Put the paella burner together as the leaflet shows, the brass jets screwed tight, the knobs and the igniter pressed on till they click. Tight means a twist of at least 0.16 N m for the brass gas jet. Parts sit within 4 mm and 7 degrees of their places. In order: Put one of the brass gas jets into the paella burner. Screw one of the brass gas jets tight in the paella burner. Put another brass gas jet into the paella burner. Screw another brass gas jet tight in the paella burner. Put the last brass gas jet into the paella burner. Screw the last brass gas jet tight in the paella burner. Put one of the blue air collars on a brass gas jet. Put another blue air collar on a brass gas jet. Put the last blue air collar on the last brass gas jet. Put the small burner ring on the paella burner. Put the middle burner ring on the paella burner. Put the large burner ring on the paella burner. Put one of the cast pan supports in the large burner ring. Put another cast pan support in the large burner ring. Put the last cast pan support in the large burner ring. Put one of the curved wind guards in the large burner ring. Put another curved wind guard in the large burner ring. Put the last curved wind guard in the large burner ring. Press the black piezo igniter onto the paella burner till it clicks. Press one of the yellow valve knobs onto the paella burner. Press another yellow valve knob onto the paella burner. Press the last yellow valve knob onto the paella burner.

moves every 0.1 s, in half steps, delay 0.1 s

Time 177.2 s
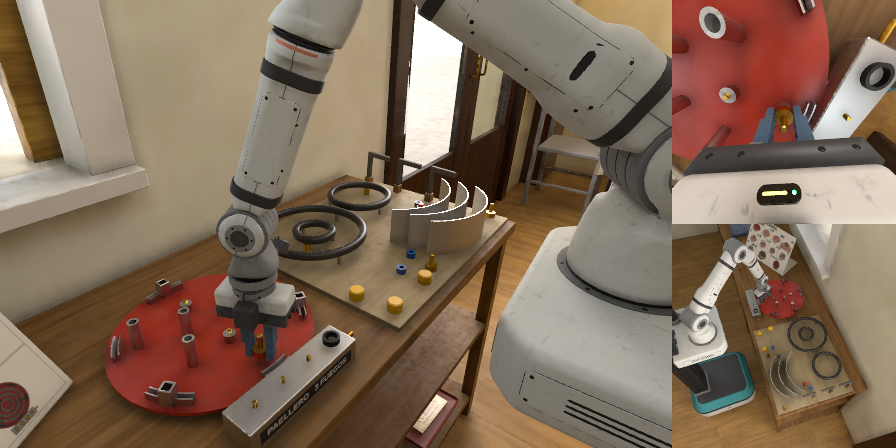C528 R468626378499600500596501471025e509484374

hold
hold
R498500501499542498500
R498500501499582498500
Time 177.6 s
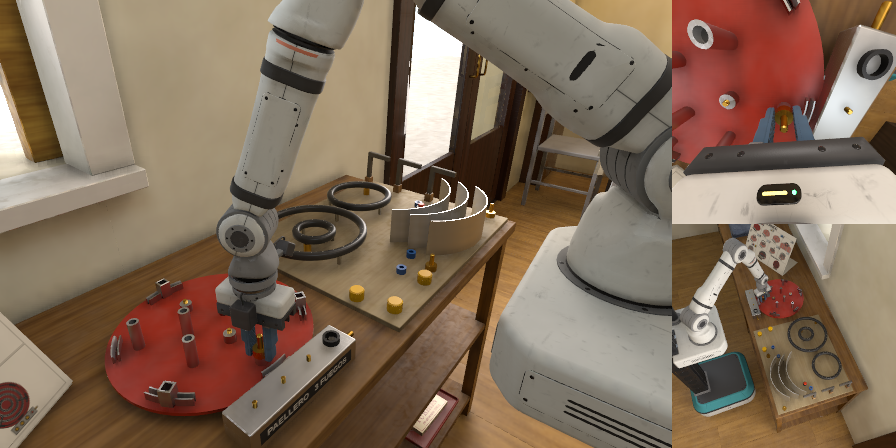C528 R468626378499600500593501464025e509484374

R498500501500602500500
R498500501500602500500
R498500501500592500500
R499500503500576500500
